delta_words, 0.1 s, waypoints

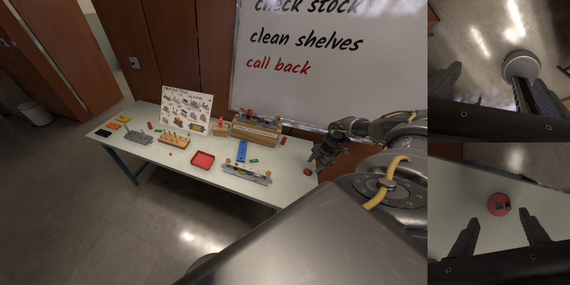R 567 672 470, 0 100 0, 10 0 -100, 61. L -574 273 87, 0 100 0, 88 0 47, 110. Base. Head -28 46. Camera 746, 0 72 70, 100 0 0

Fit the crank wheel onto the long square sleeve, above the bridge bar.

R left 1 down 40 cw 1 L away 2 B500500500 E503501
